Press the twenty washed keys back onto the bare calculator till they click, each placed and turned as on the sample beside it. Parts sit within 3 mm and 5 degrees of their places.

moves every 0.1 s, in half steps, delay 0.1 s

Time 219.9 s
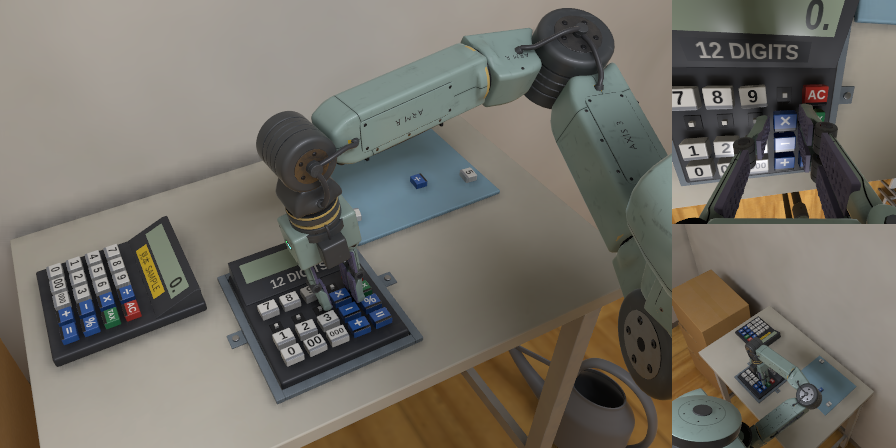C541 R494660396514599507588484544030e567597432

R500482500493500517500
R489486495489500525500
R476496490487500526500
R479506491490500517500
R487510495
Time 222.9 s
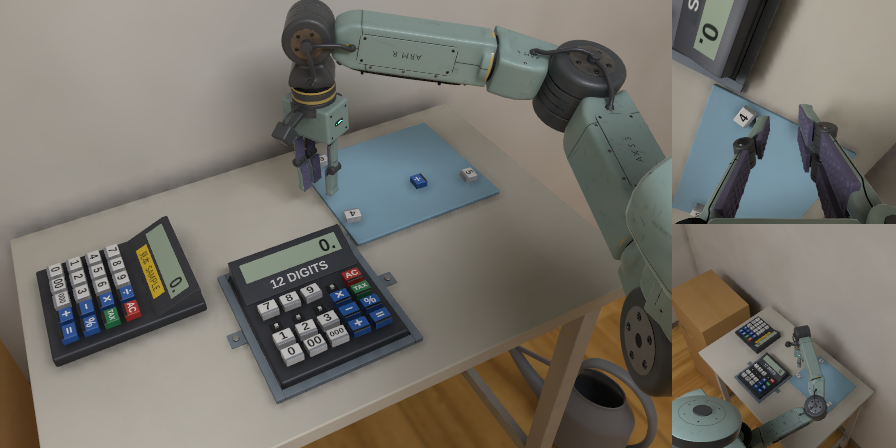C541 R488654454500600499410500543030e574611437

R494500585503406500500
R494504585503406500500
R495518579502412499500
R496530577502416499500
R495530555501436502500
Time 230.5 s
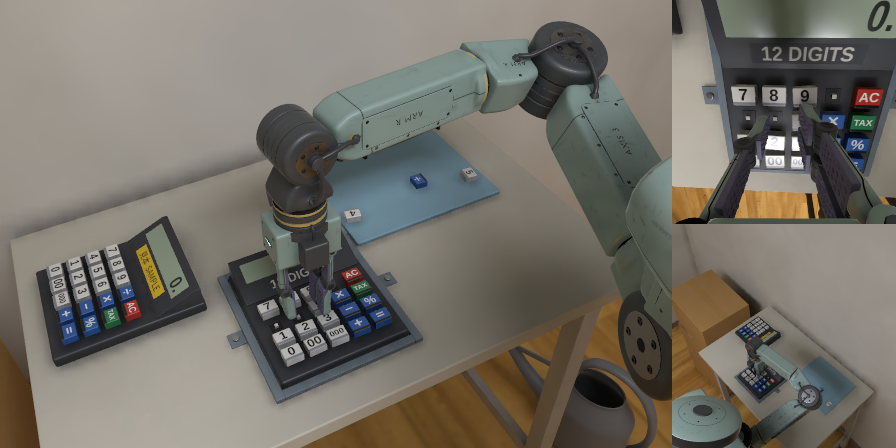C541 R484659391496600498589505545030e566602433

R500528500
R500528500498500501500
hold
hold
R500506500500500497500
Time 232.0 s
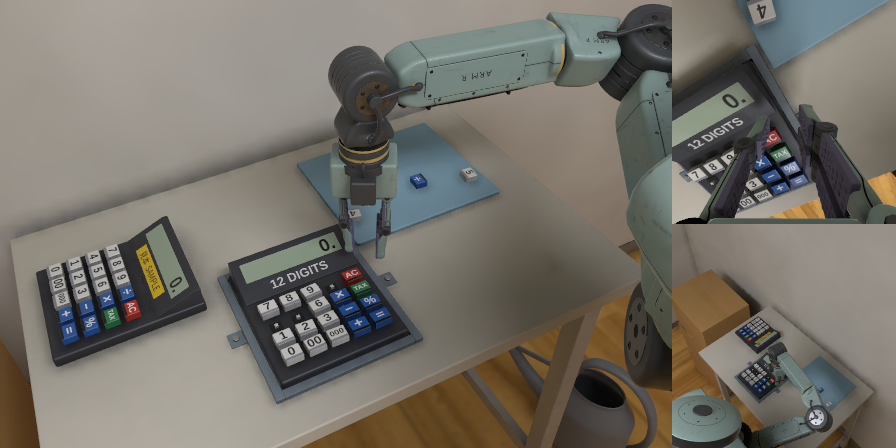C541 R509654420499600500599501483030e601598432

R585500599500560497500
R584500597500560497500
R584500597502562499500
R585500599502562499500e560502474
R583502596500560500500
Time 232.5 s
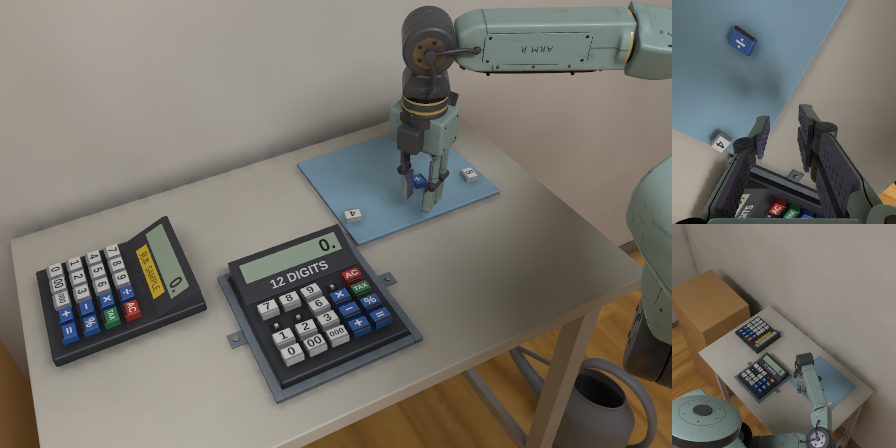C541 R530654445500600500575500434030e620597425

R580514593500558500500
R572524584502552499500
R556530566502540499500
R536526543502526499500
R517514520502514499500
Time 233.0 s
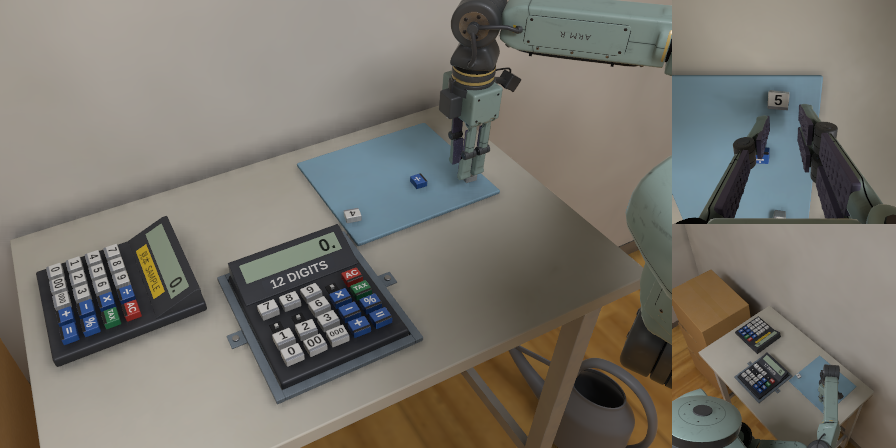C541 R548659466500600499539500408030e628599422

R505506507
hold
hold
hold
hold
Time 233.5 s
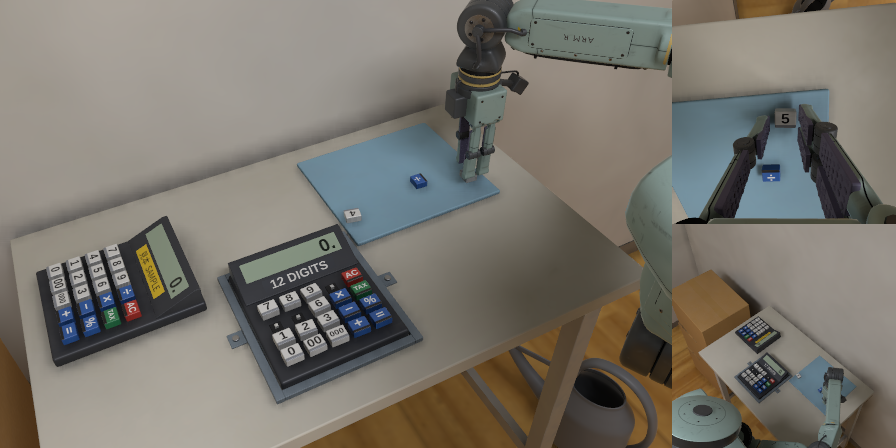C541 R550660467500600500536500407030e628599422

R500508497500498500500
R500518497
R500520497500498500500
R499514498
R500508500
hold
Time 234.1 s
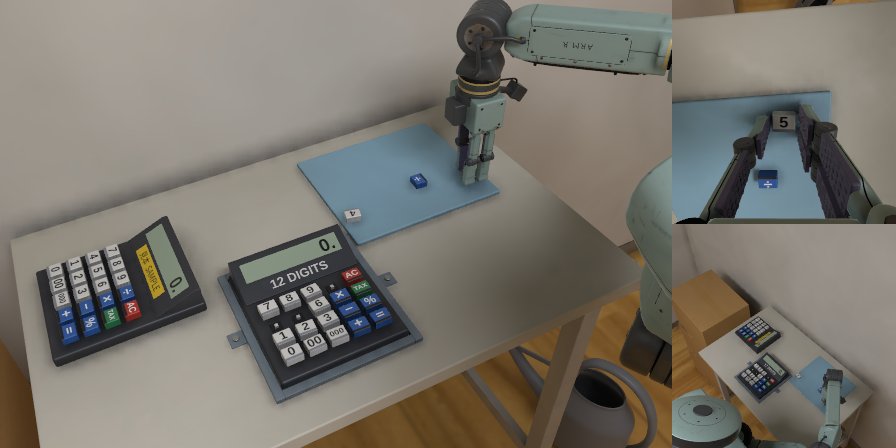C541 R550664467500600500537500407030e628601423

hold
hold
R500500500500500500490
hold
hold
hold
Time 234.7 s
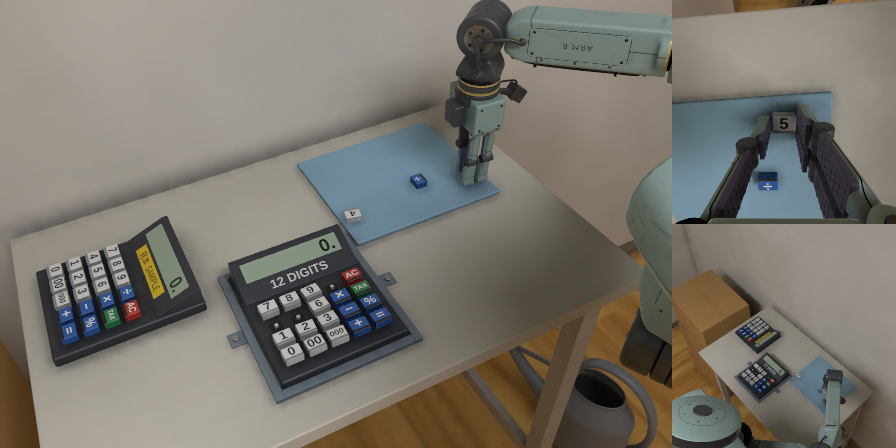C541 R550664467500600500537500407025e628601423

hold
R500500500500500500494
R500490500
R500474500
R491458491500494500500
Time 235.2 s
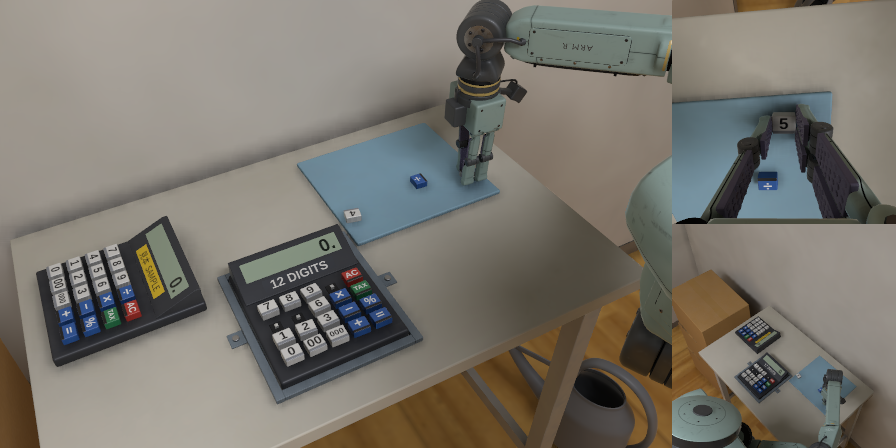C541 R550662467500600500537500407024e628600422

R476446473497484500500
R454452449496470498500
R435474429496456498500e466494517
R422494413496446498500
R415502404495440496500
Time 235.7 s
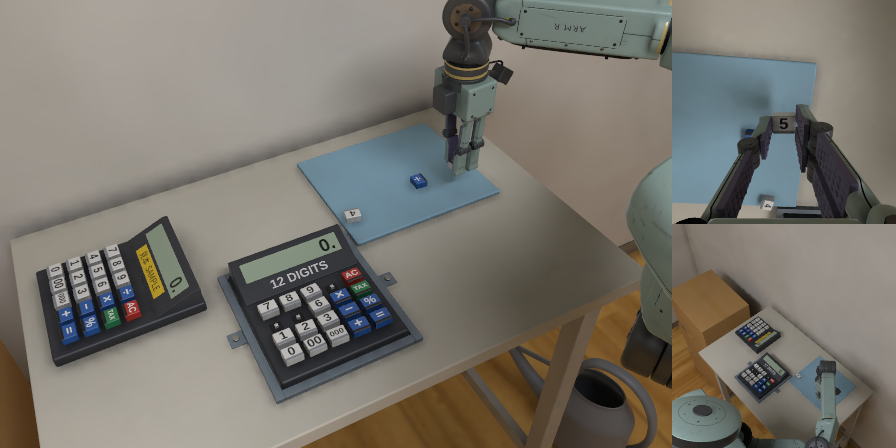C541 R539653455501600499558498419024e621596425

R411502399495438496500
R408500398495438496500
R409500400497440495500
R412500400497440495500e400504524
R411500399497440495500
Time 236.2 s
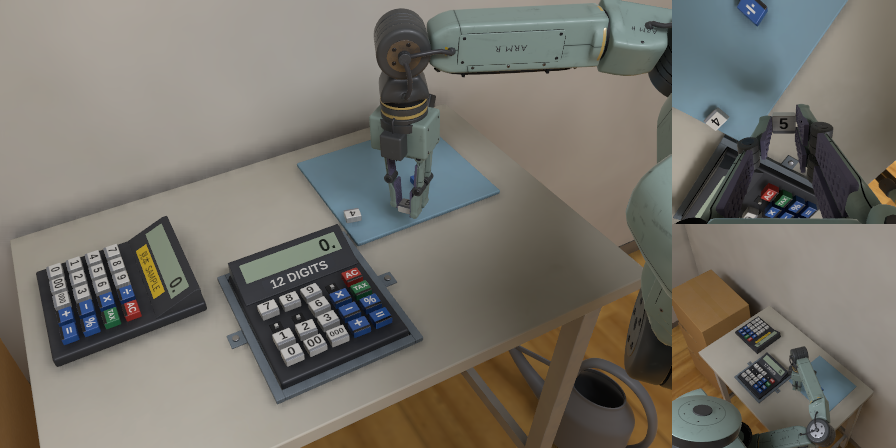C541 R516653430507600498592492461024e599595431

R411502402497440495500
R409500400499440496500
R409500400499438496500
R415502404499442496500
R420504407500446497500
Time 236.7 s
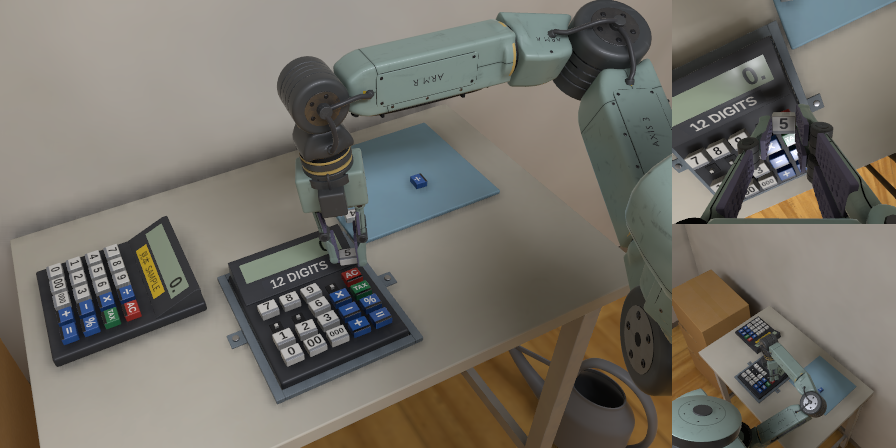C541 R493653404513599502598487515024e568595431

R433510423500454497500e401512477
R453518445502468499500e430518484
R472524468500480500500e459516490
R488524486e483512497
R497518500
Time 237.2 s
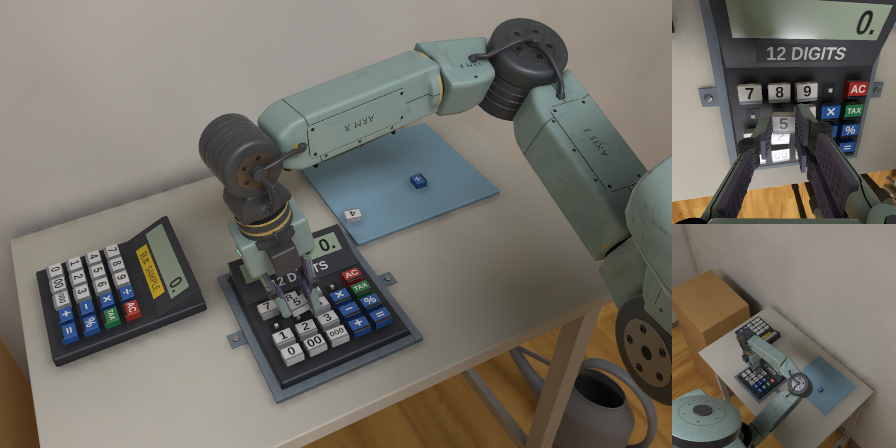C541 R480658388514599507588484544024e551598427

hold
hold
hold
R501504502
R500508503
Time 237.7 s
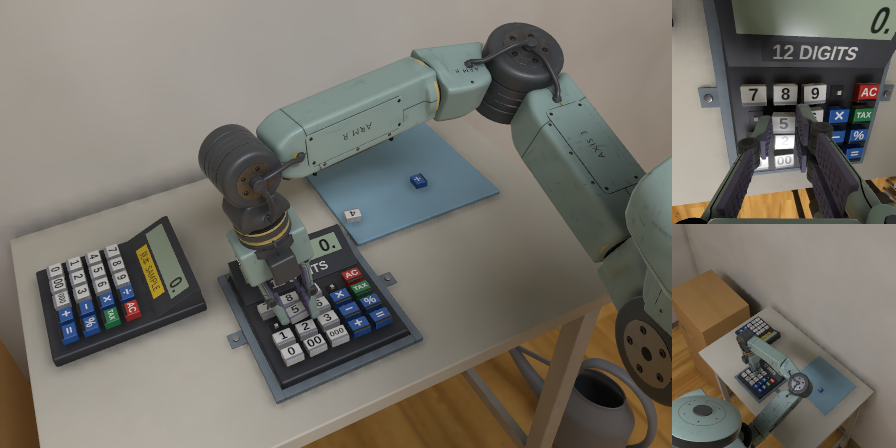C541 R480659389514599507588484544024e551599427

hold
hold
R500500500
hold
R500500500500500500510
R500500500500500500506
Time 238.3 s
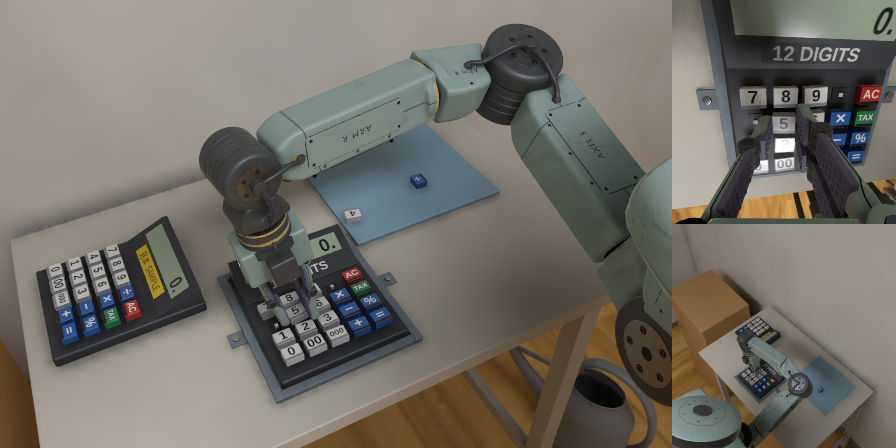C541 R480660389514599507588484544025e551599427

hold
hold
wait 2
R501490502496500508500
R500482500493500517500
R489486495489500525500
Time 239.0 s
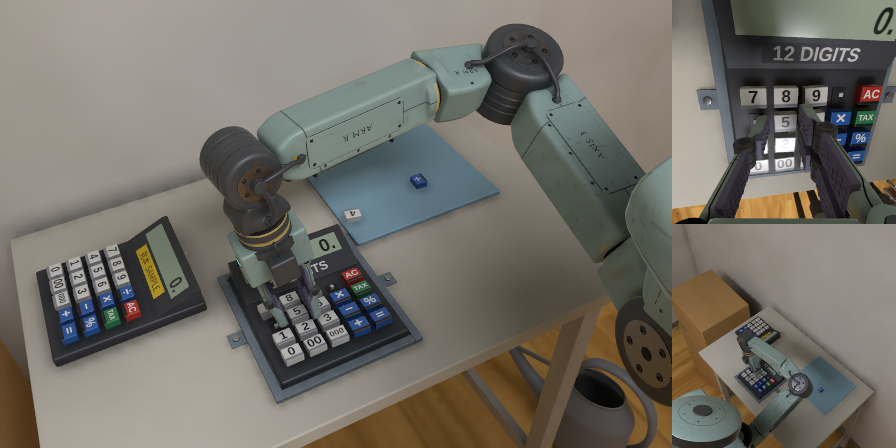C541 R480659389510599505589488544030e555599429

R476498487487500526500
R477506489490500517500
R488508494
R498514497
R500518500
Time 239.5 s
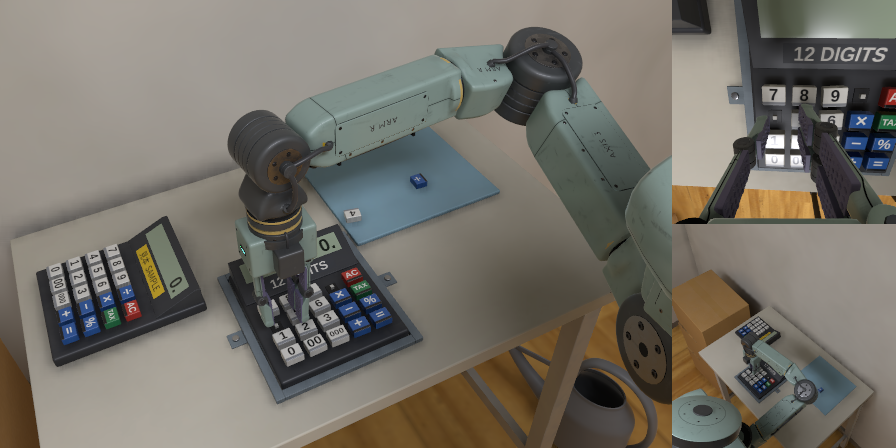C541 R476659387496600498589505545030e558603431

R500522500
R500526500
R500526500498500501500
hold
hold
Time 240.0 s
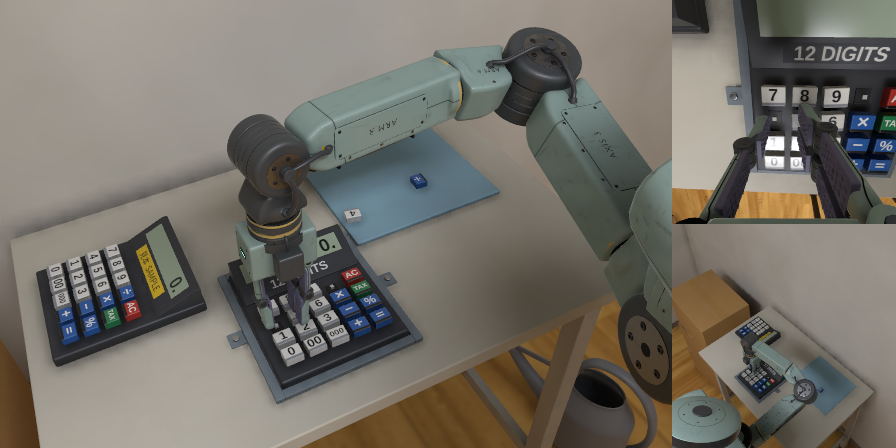C541 R476659387496600499589504545030e558603431

R500506500500500497496
R501486502503498493500
R509472516504482495500
R523468533502462499500
R537482555500438500500
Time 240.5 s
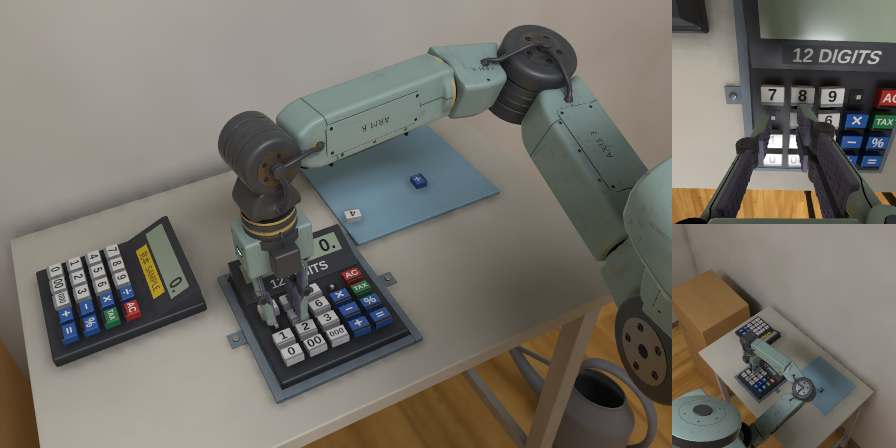C541 R478656389500600501586499552027e559601431

R548494571499420498500e562538529
R555500581499408498500
R557500584500402500500e575536523
R560500588500398500500e582510513
R560500588500398500500e581502507
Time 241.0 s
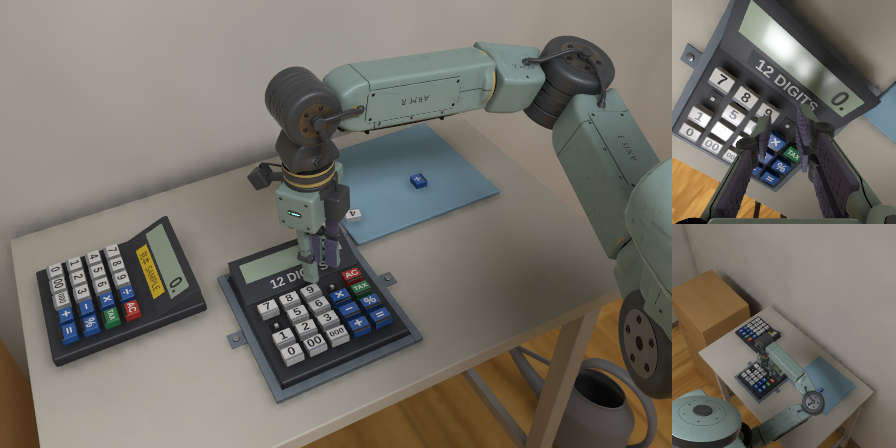C541 R491654408500600500527500596027e577609437

R558500589500398500500e579494501
R558500589500396500500e572508501
R560500588502396499500e570496495
R560502588502398499500e564502494
R559500586502398499500e561490489
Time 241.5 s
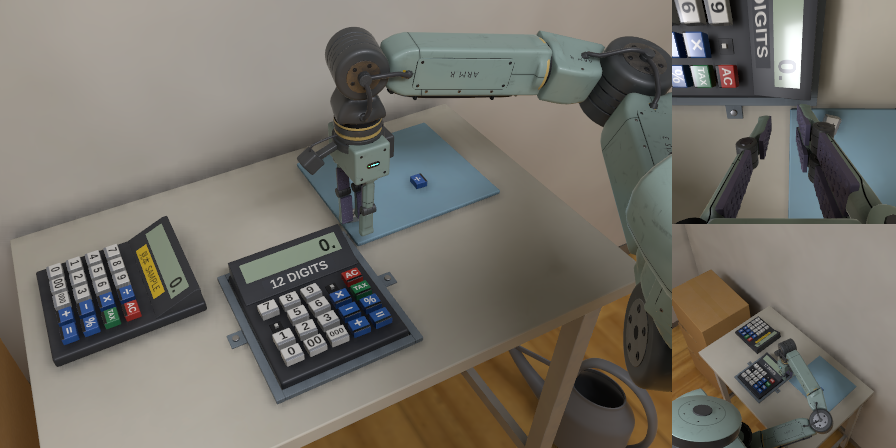C541 R506654431500600500441500581027e596609436

R558500586500398500500e555502491
R559498586500398500500e547504491
R558502586500398500500e544498489
R553516582502404499500e536506492
R552528576502412499500
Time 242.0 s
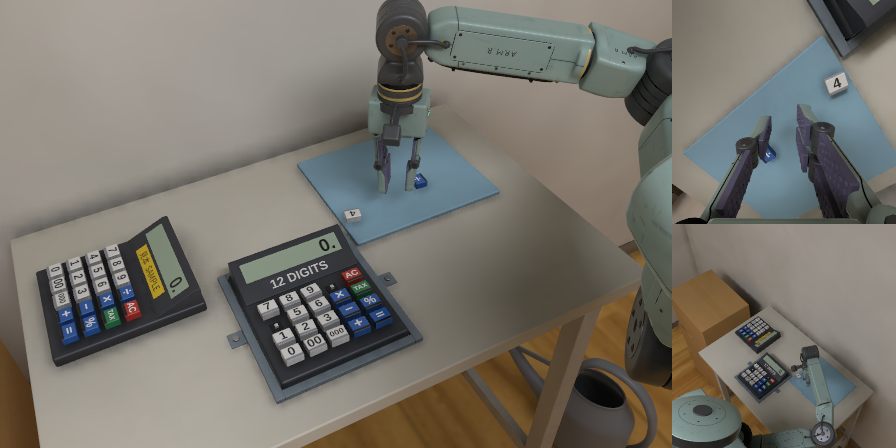C541 R522655455500600500400500496027e609610434

R538532557502434499500
R525524539502454499500
R513512518503476500500
R505504507500490500500
R500502500500498500500
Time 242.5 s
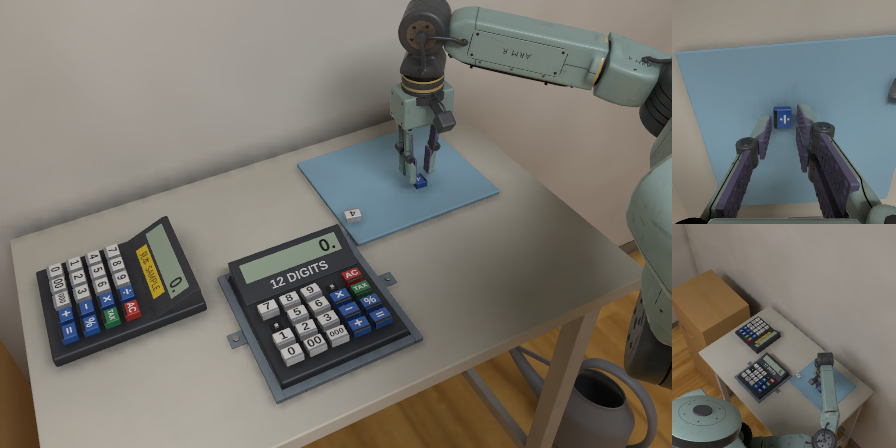C541 R528660464500600500408500461027e612615434

hold
R499502498
R499510498
R499518498
R500520500
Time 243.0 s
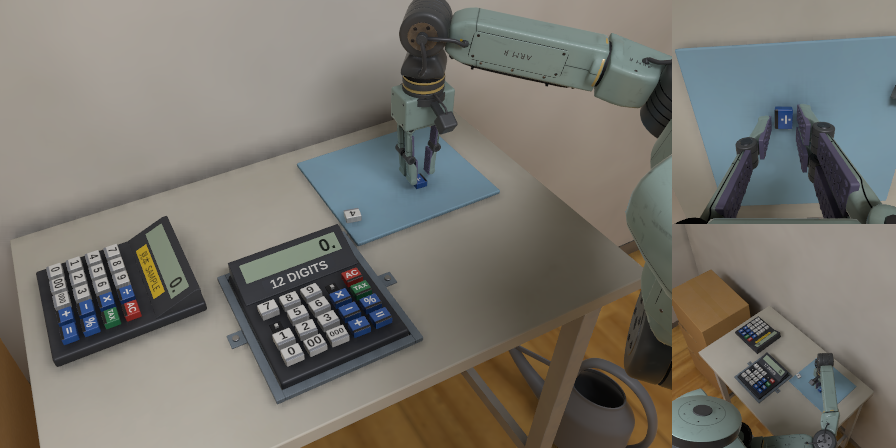C541 R528662464500600500408500461027e612616434

R500514500
hold
R500502500
hold
hold
R500500500500500500490
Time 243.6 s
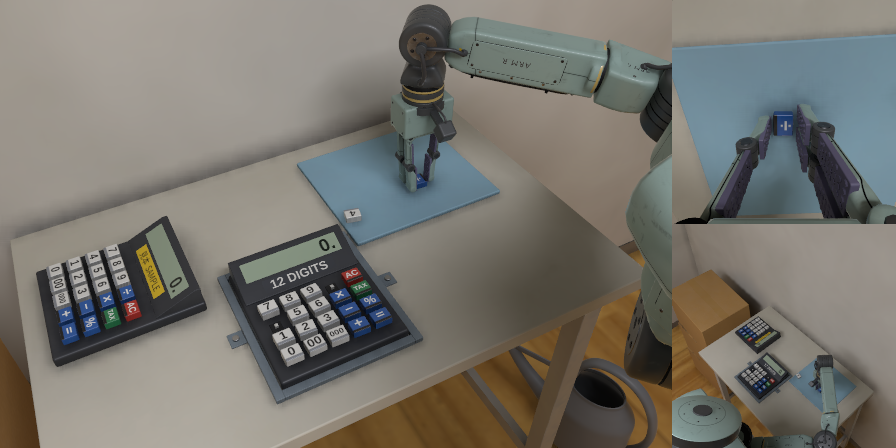C541 R528664464500600500408500461027e612617434

hold
hold
hold
hold
R500500500500500500494
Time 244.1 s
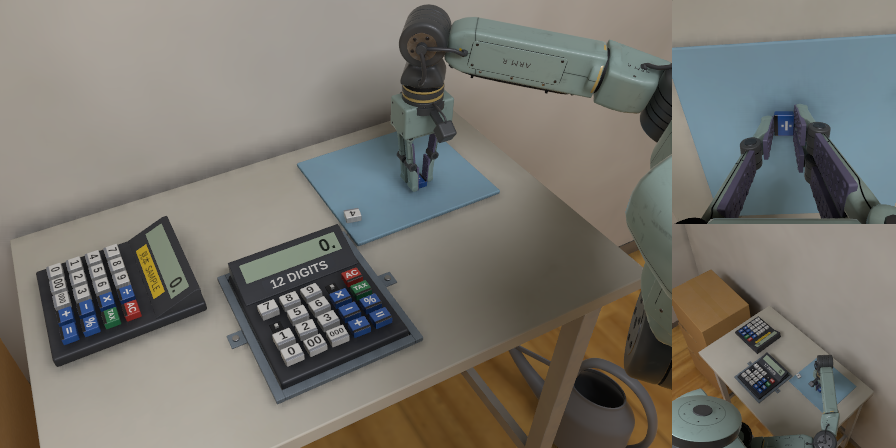C541 R528664464500600500408500461020e612616434

R500492500
R500476500
R493458490500508500500
R482446471502522499500
R466454445502538496500
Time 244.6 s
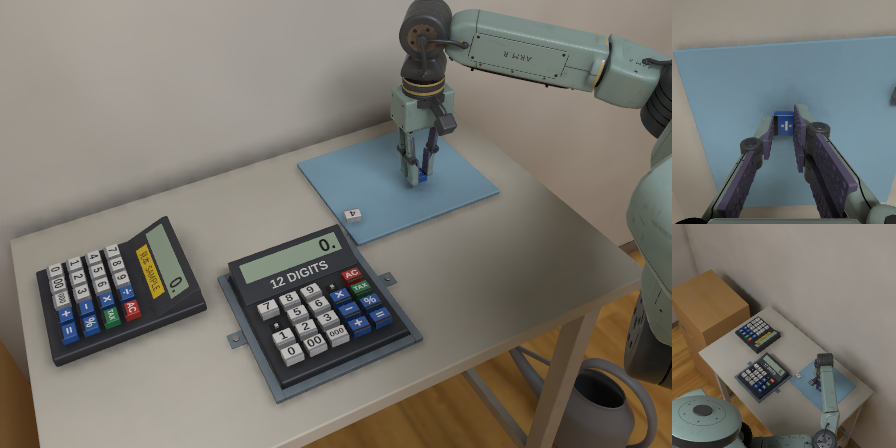C541 R527658463500600500406500465020e611612434

R453474423501554494500
R443492406500564493500
R438498399499570491500
R435500394497576492500
R436500396495576493500
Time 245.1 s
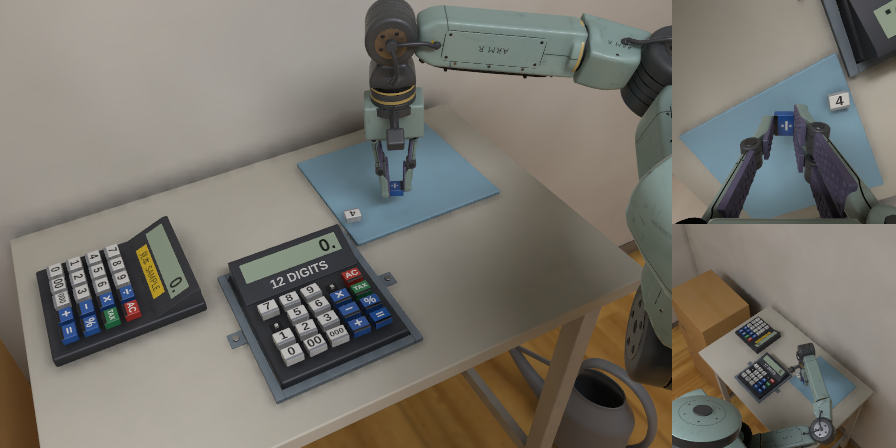C541 R514653441507600500402507517020e598602434

R436500396497576495500
R435500394497578495500
R438502399494576495500e432486497
R444504407492570496500e438508502
R452512421493558497500
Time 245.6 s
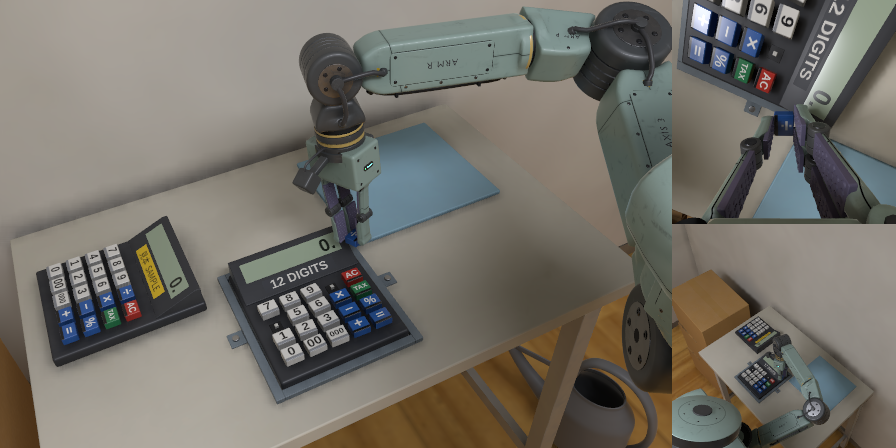C541 R498653414509599491434513574020e580597433

R466518441496542498500
R481522467497526500500
R492524489498512501500
R497518500
R500508500
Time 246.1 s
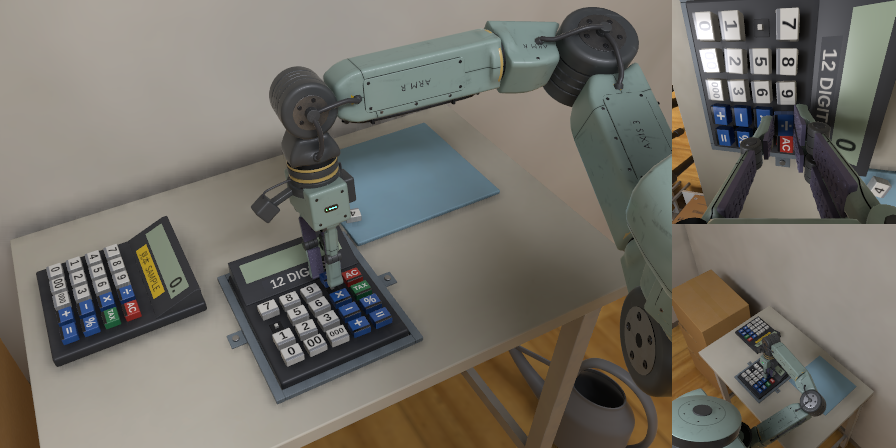C541 R491659403507599486456516589020e575598433

hold
hold
hold
R501504502
R502508503
R502508503
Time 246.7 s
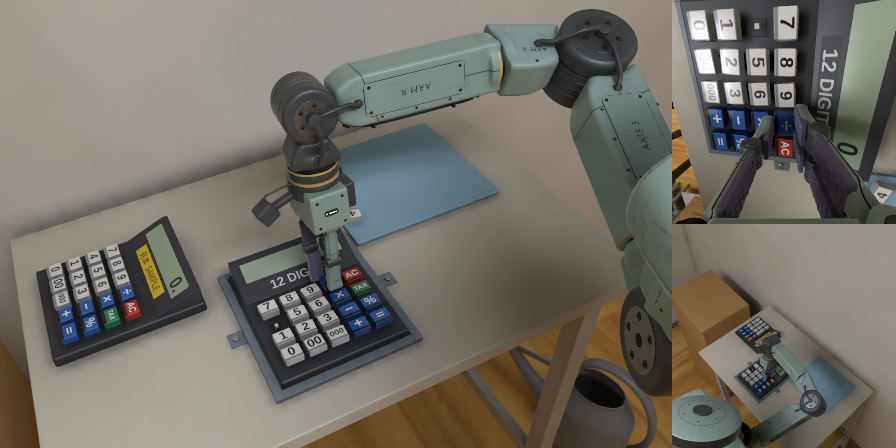C541 R491659403507599486456516588020e575599434

hold
hold
R500500500500500500500
hold
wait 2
R500500500500500500510
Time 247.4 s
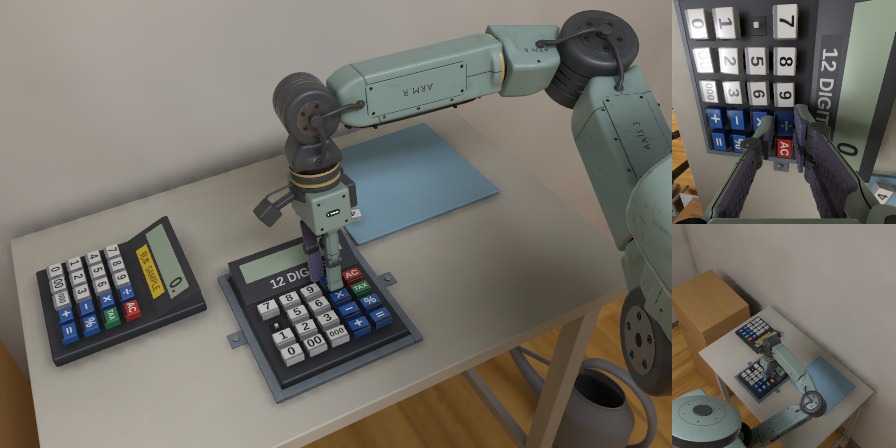C541 R492659404506599486456515588020e576599434

R500500500500500500506
hold
hold
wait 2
R501492502504500502500e500500500
R503486498510500503500e503500500
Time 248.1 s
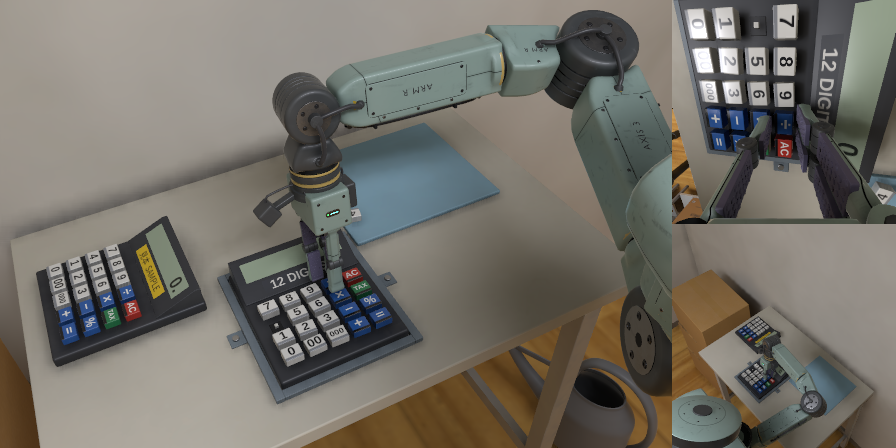C541 R492659404506599487456514588026e576599434

R510490483513500505500e507504503
R516498471513500505500e507500500
R514506475510500503500
R507510485
R501514494
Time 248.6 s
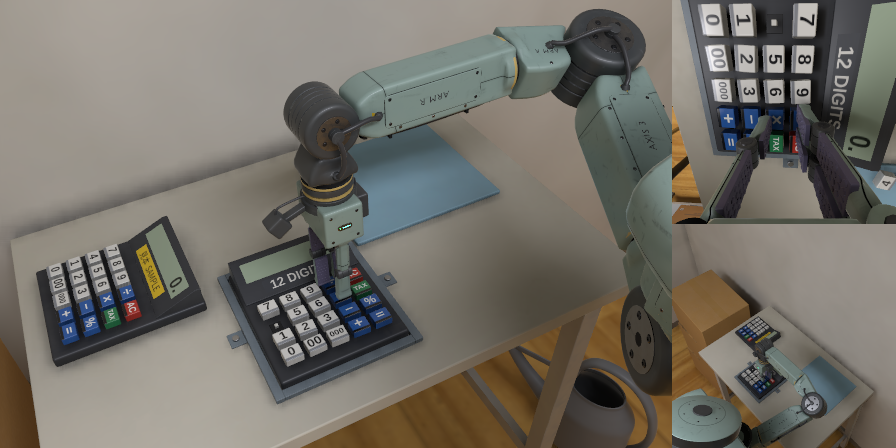C541 R494659399503600496455505589026e577599434

R500518500
R500522500
R500526500
hold
hold
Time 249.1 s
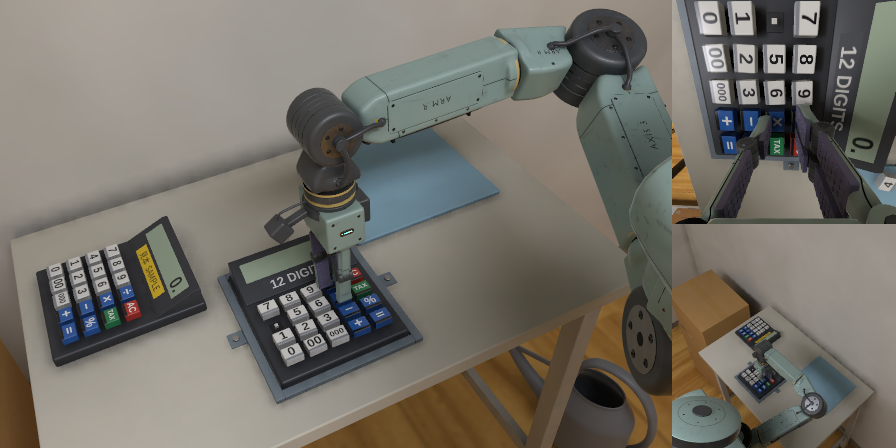C541 R494659399501600498456503590026e577599434

hold
R500504497500500500504
R500484500504498502500e501504502
R502472516504486502500e506512505
R505470535500470500500
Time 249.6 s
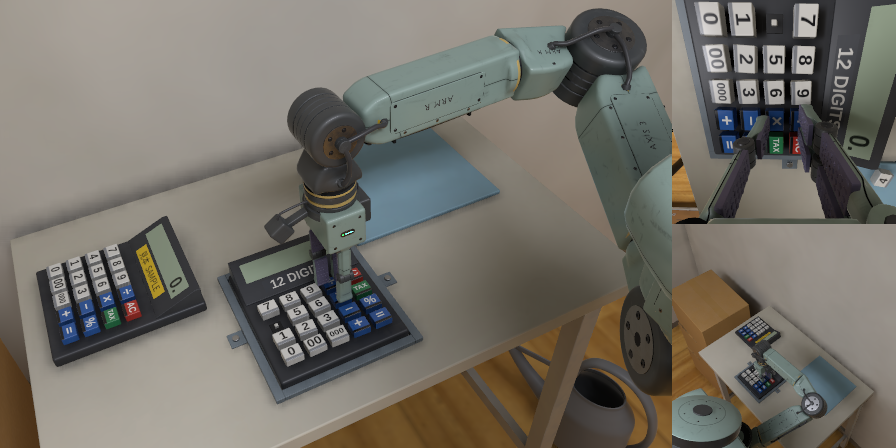C541 R494657400500600501452499588031e578599434

R508482560499448498500
R508494577500432500500
R512500587500424500500
R513500591500420500500
R512496592500418500500
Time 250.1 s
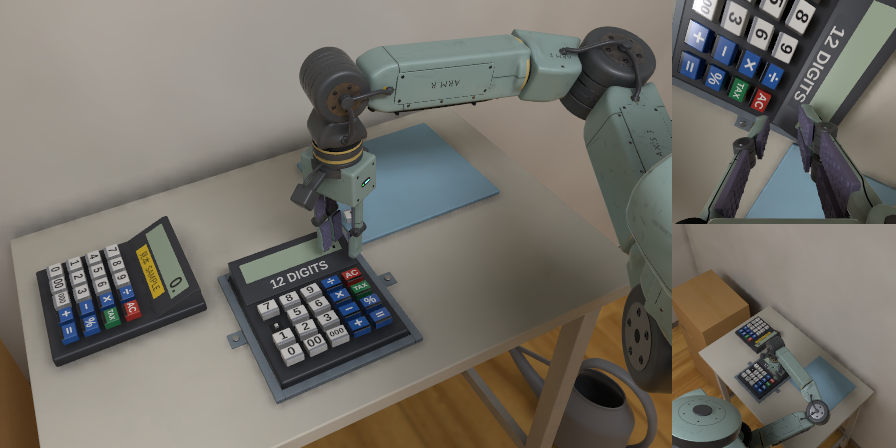C541 R497654419500600500412500547031e584608437

R513494594502418499500e521510502
R511502588502422499500e517502500
R511512581503428500500e518490497
R508530563500444500500e514500500
R507540541500464500500
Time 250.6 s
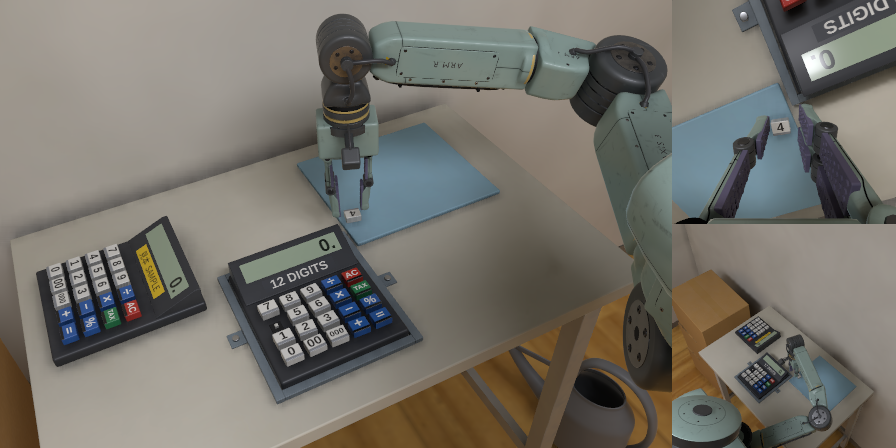C541 R500656441500600500401500485031e589609437

R502532520500482500500
R500512507503492500500
hold
hold
R499510498500500500500
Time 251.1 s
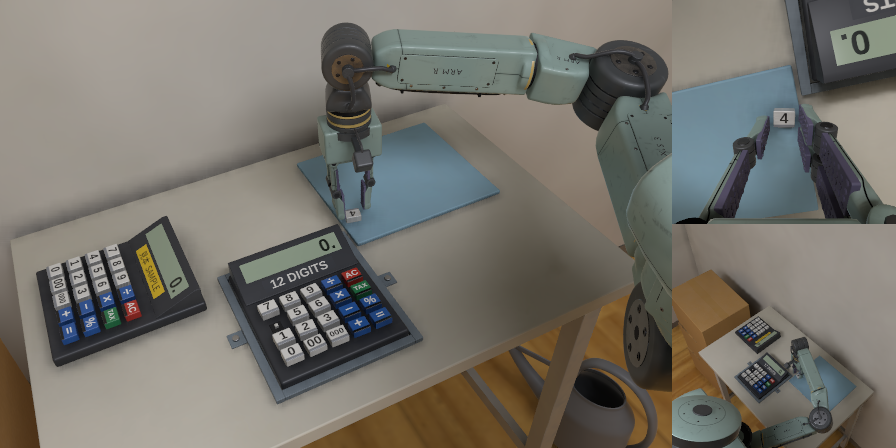C541 R500660443500600500403500477031e589611438

R499520498500498500500
R499520498
R500514500
hold
hold
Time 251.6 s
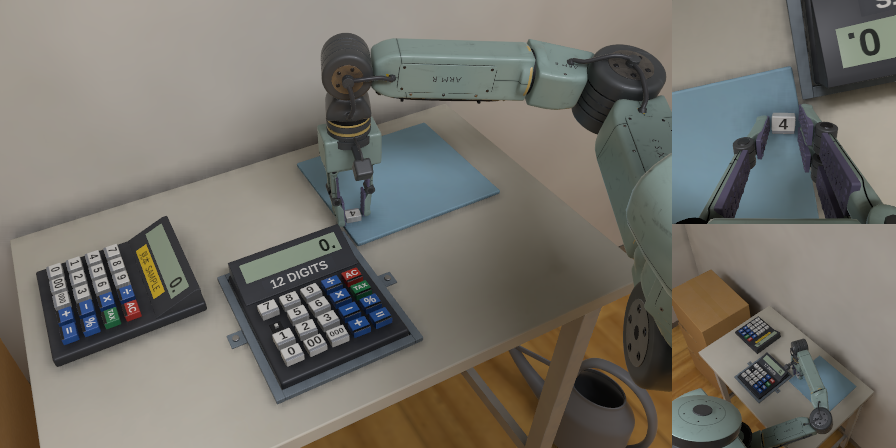C541 R500664443500600500403500476031e589613438

R500500500
hold
R500500500500500500490
hold
hold
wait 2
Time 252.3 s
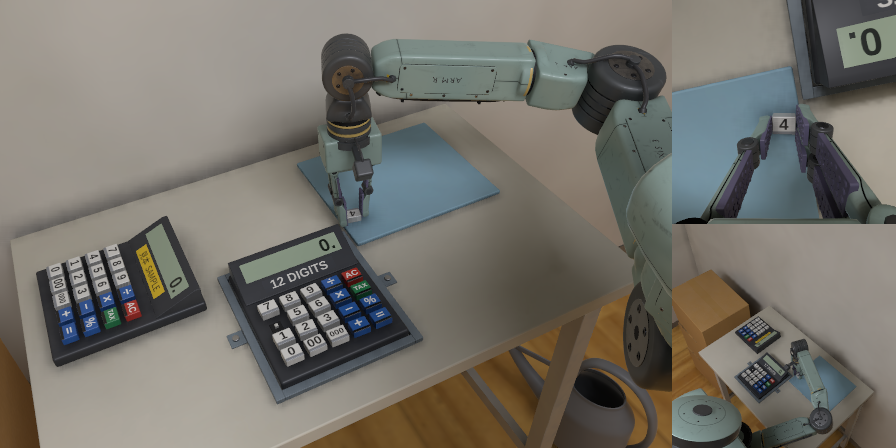C541 R500664443500600500403500476024e589613438

hold
R500498500500500500494
R500484500
R499466498500502500500
R495450489498516501500
R488444476498536501500
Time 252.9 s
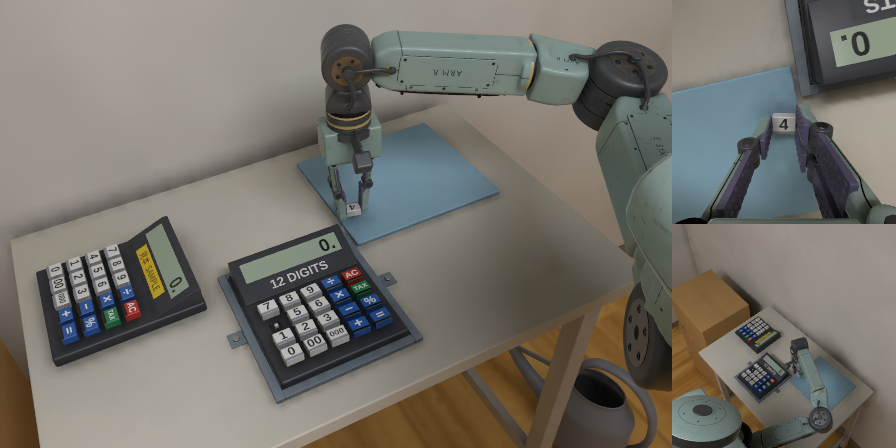C541 R500658442500600500402500480024e589610437

R481454459500558503500
R476474446501576504500
R473494438501588504500
R470506438501594504500
R469508436501594504500
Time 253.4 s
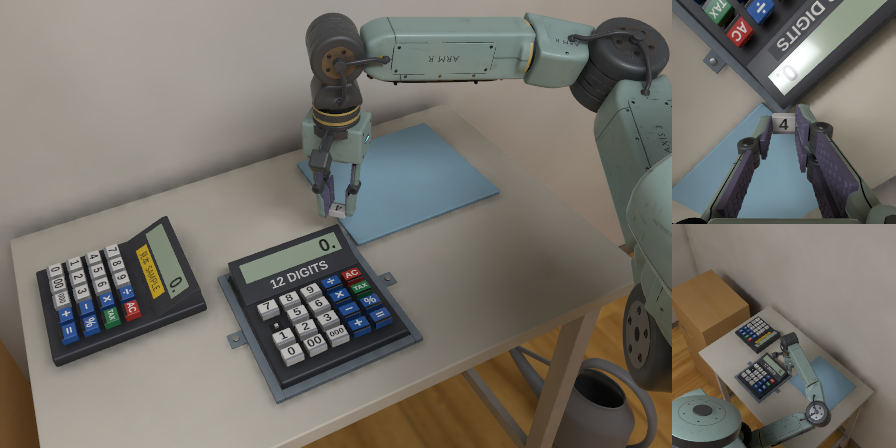C541 R494652429497600502411497545024e585601435

R470504433502596503500e464486494
R471500435502598503500e459492494
R471502435502596503500e449504497
R471502435504596502500e445494492
R468502434506596501500e436496489
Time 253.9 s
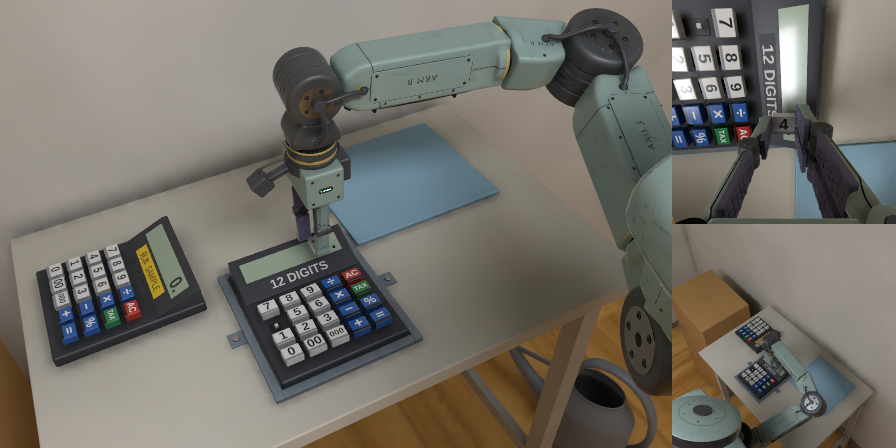C541 R486653412498600507475493597024e573598433

R468502434506596501500e431494485
R468502434504598499500e431486478
R469500436504598499500e430484474
R468500437504594499500e429500476
R470508440503592498500e434502476
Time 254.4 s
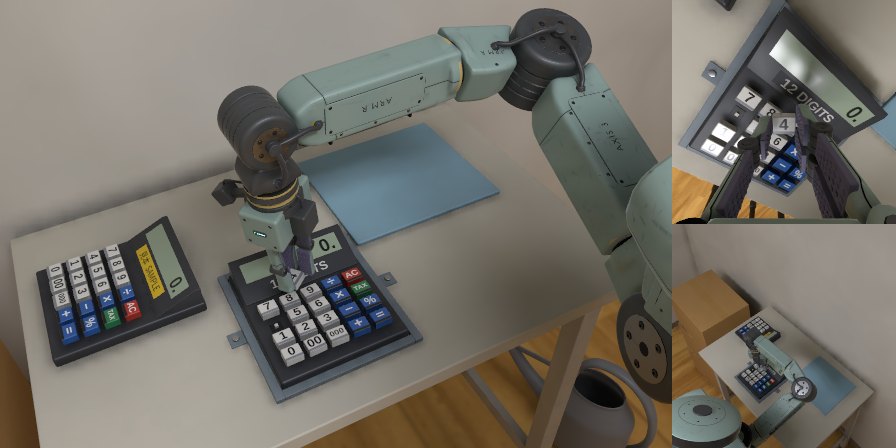C541 R478653395507599510557488581024e555596428

R473514445502582499500
R481514459502562499500
R486514470502544499500
R492518489500522500500
R497520495
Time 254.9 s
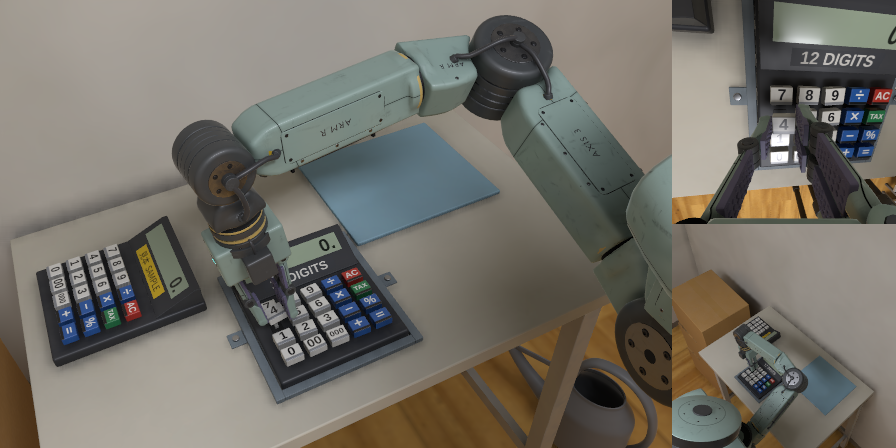C541 R473657386513599507588486544024e545595423

R500514500
R500504500500500500500
R500500500
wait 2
R501504502
R501508502
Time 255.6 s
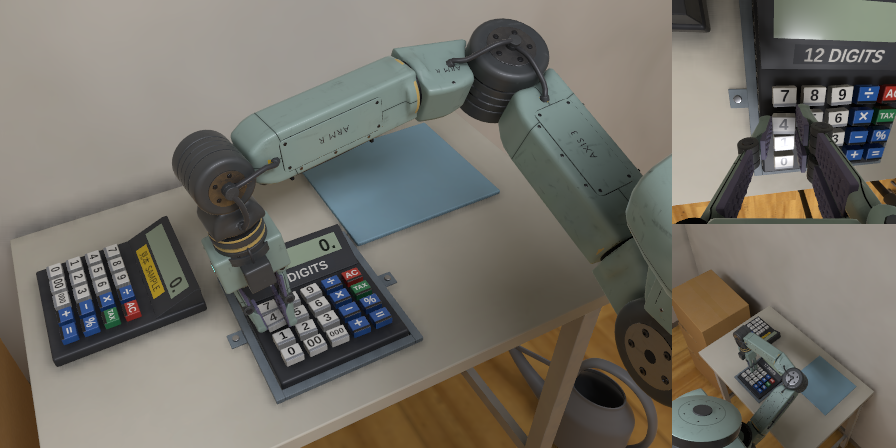C541 R473659386513599506589486544024e545596423

R500508500
hold
hold
hold
R500500500500500500510
